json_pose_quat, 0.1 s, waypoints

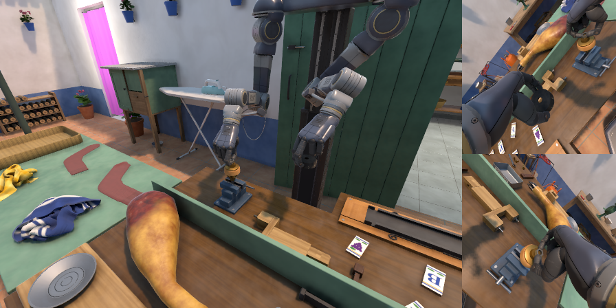R 477 -124 170, 0 0 -100, 96 28 0, 5, tips 18 32 106, 18 60 108, 6 45 62, -10 43 56, -22 42 51. L 415 119 233, 0 0 -100, -94 34 0, 52, tips 15 -13 124, 24 -79 126, 6 -80 125, -10 -43 56, -22 -42 51. Base. Camera 996 284 555, -70 -55 -46, -60 80 -4
{"right": {"position": [0.477, -0.124, 0.170], "rotation": [0.000, 0.602, 0.799, 0.000], "gripper": 0.005, "thumb": [0.018, 0.032, 0.106], "index": [0.018, 0.060, 0.108], "middle": [0.006, 0.045, 0.062], "ring": [-0.010, 0.043, 0.056], "little": [-0.022, 0.042, 0.051]}, "left": {"position": [0.415, 0.119, 0.233], "rotation": [0.000, -0.573, 0.819, -0.002], "gripper": 0.052, "thumb": [0.015, -0.013, 0.124], "index": [0.024, -0.079, 0.126], "middle": [0.006, -0.080, 0.125], "ring": [-0.010, -0.043, 0.056], "little": [-0.022, -0.042, 0.051]}, "base": [0.000, 0.000, 0.000]}

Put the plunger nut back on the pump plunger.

{"right": {"position": [0.474, -0.124, 0.168], "rotation": [0.000, 0.752, 0.659, 0.000], "gripper": 0.000, "thumb": [0.017, 0.040, 0.103], "index": [0.020, 0.048, 0.102], "ring": [-0.010, 0.044, 0.056]}, "left": {"position": [0.415, 0.118, 0.233], "rotation": [-0.001, -0.574, 0.819, -0.001], "gripper": 0.037, "thumb": [0.016, -0.025, 0.123], "index": [0.023, -0.075, 0.125], "middle": [0.006, -0.073, 0.123]}, "base": [-0.001, 0.000, 0.000]}
